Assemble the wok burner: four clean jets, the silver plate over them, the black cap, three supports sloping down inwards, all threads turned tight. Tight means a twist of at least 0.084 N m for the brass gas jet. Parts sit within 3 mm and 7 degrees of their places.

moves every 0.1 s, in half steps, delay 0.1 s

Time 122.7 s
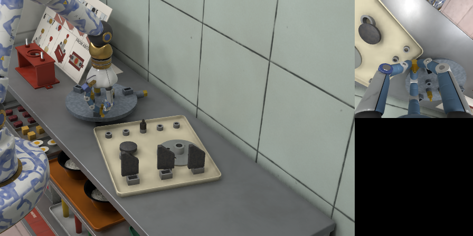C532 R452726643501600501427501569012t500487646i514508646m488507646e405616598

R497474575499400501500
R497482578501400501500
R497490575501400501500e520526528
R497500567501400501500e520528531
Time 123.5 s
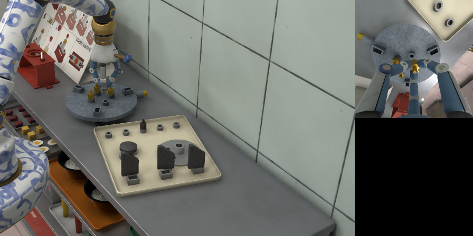C532 R451724670501600500422500437012t500487646i514508646m488507646e415626607

R500512503500470500500
R500506500501488499500
hold
hold
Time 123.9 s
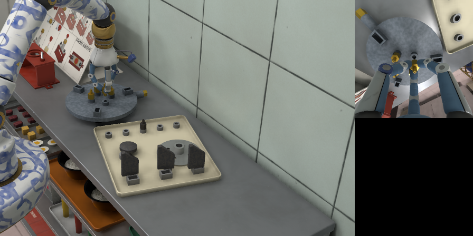C532 R451727671501600500436501423012t500487646i514508646m488507646e416626607

hold
R500510500
R500518500e516510501
R500522500e520512500
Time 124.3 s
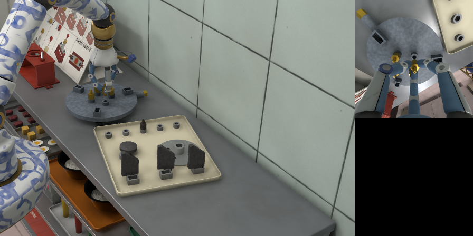C532 R451728670501600500436501423012t500487646i514508646m488507646e418627607

R500520500e516510501
R500518500e513508501
R499514501e513506501
R500510500e511506500
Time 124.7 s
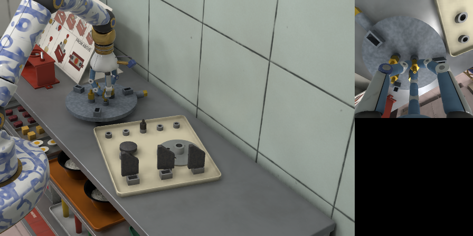C532 R452732671501600500436501423012t500487646i514508646m488507646e420629607

R500508500e510504498
hold
R500504500
hold
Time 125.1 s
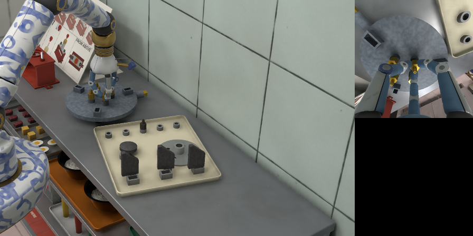C532 R452733671501600500436501423012t500488646i514508645m488507646e422629607

hold
R500504500499526501500
R500504500499558501500
R500504500500584500500
R500504500500600500500
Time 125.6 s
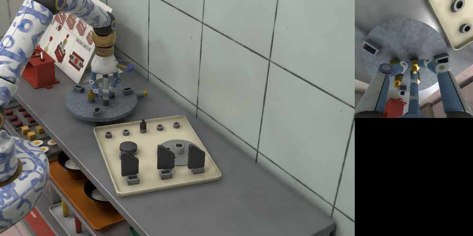C532 R452733671501600500413501450012t500488646i514508645m489507646e420629608

R500504500500608500500t500519489i475487483m524485482
R500504500499610499500
R500504500499610499500e469504520
R500504500500608500500
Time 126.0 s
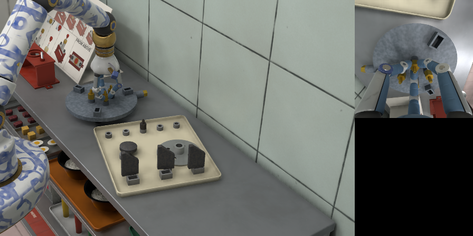C532 R452733670501600500404501526012t500487646i514508645m489507646e415629611

R499504501500610500500
R499504501500610500500
R500504503500610500500
R500504503500610500500e471510522
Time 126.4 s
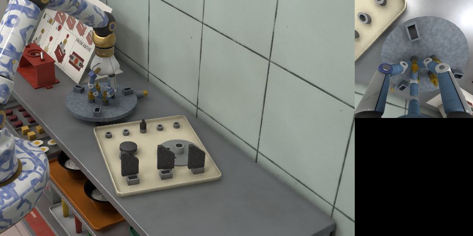C532 R452733670501600501443500582012t500487646i514507645m488507646e411630613

R500504503500608500500
R500504503500608500500
R501504504500610500500
R501504504500610500500
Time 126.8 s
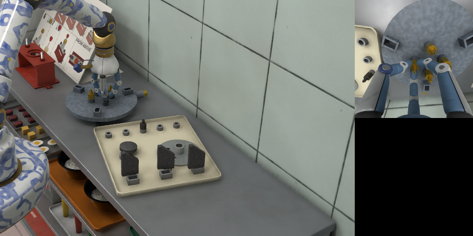C532 R451734670501600500527499596012t500487646i514507645m488506646e404631617

R501504504500610500500
R503504503500610500500e471518522
R504504504500610497500
R504504504500610497500t501520489m524486484
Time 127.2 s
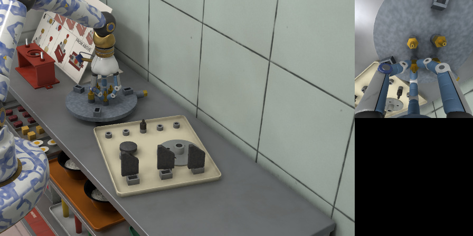C532 R451734670501600500588500548012t500486646i513507645m488506646e398634621

R504504504501608499500
R504504504501608499500
R506504503501610499500
R506504503501610499500t501521488i477488484m525487482e475526520
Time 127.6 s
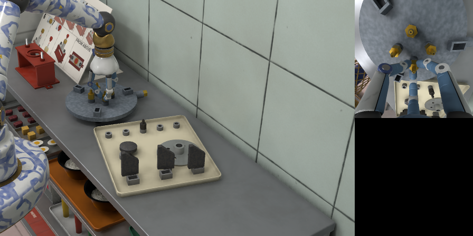C532 R451734670501600500598499482012t500486646i512507645m487505646e395636623

R506504503499610499500
R509504503499610499500
R509504503501608499500
R507504501501610499500i479486485m527489482
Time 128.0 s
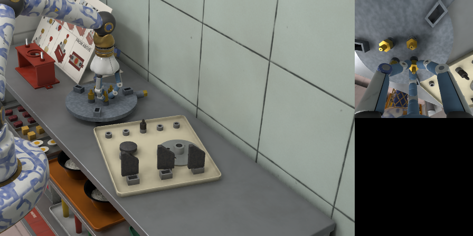C532 R451734671500600500548500412012t500487646i511508645m486505646e389642627

R507504501500610497500
R507504501500610497500e478530517
R507504501500610497500
R508504500499610499500t500515492i484487489m522491487
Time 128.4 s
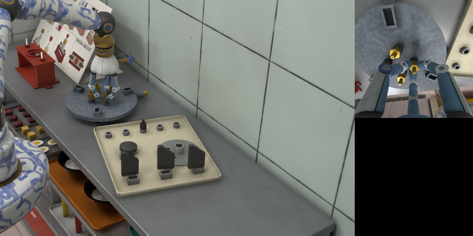C532 R451734671500600500471500404012t500488645i511509645m486506646e385647630

R507502498500610500500t500505498i494495497m508496497
R506502500501602499500t500499500i500499500m500499500e485526513
R506502500500562497500t500498500i501500500m499500500
R504502501499516499500t500497500i501500500
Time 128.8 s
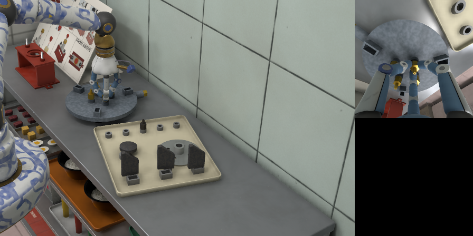C532 R451734671500600501420501440016t500487646i512511646m484507647e383650631

R504494501500484500500t500497500i502500499m499500499
R503488500500464500500t500496500i503501499m498500499
R500486500500438500500i503500499
R500490500500414500500
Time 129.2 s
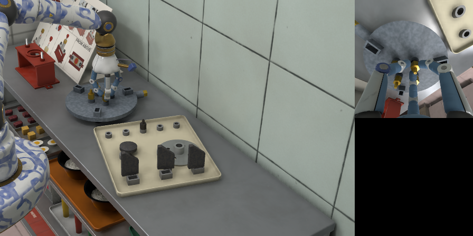C532 R452733671501600500430500428022t500483646i515512645m481508647e383650631

R500496500500400500500i499499500e511478489
R499500499500392500500
R500500500500390500500
R500500500500390500500
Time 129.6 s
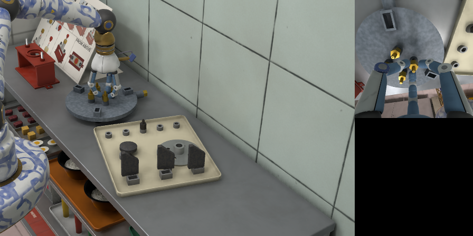C532 R452732671501600500507500400023t500482646i515511645m480508646e387644628

R500500500500392500500t500498500i501500501m501501500e517480488
R499498499500390500500
R499500499499390501500m501502500
R500500500499390501500i501500500
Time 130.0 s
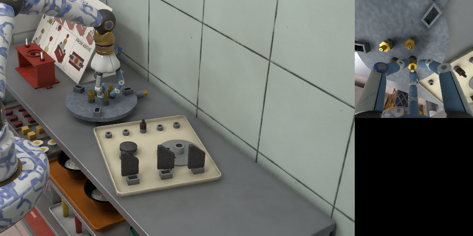C532 R452732671501600500570499428024t500480646i515511646m481509646e389640626

R499500501500390500500t500499501i502500501e520484486
R499498501501390501500m500501500
R499498499501392501500i502500501
R500500500500392500500
